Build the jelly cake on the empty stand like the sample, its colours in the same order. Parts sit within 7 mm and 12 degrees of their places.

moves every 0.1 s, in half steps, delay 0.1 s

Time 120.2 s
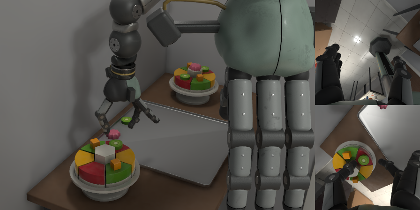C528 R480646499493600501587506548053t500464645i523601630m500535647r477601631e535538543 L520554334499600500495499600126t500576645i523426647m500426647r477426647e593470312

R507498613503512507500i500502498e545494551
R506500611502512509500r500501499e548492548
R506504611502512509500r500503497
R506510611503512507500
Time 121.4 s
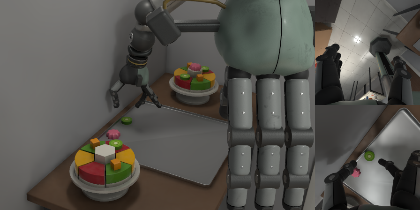C528 R481666558482598508594515532053t500464645i523601631m500535647r477600631e552546558 L520554335499600500495500600126t500576645i523426647m500426647r477426647e593471312

hold
hold
hold
R501510496t500502500i500502498m500498500r500502498
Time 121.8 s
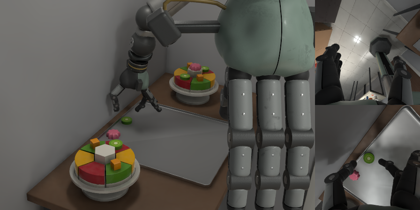C528 R481668558481598508594515531053t500464645i523601631m500535647r477600631e551547557 L520554334499600500495500600126t500576645i523426647m500426647r477426647e593471312

R499520494t500505500m500495500
R499524494
R501522496t500505500i500502498m500495500
R502518500t500505500m500495500
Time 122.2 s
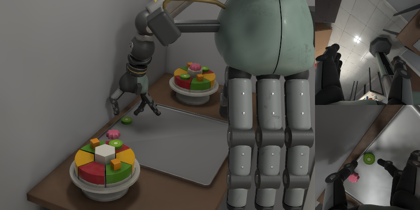C528 R481672557481598508594515532047t500467645i523601631m500532647r477600632e549549555 L520554334499600500495500600126t500576645i523426647m500426647r477426647e593470312

R502510498t500505500m500495500
R502504498t500505500m500495500
Rt500506500m500495500
Rt500506500m500495500
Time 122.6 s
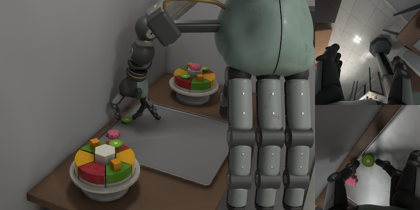C528 R481675557481598508594515531036t500472645i523600631m500526647r477600632e548551554 L520554334499600500495500600126t500576645i523426647m500426647r477426647e593470312

Rt500505500m500495500
R502494498t500505500m500495500
R502490498t500505500m500495500
R502476500t500505500m500495500
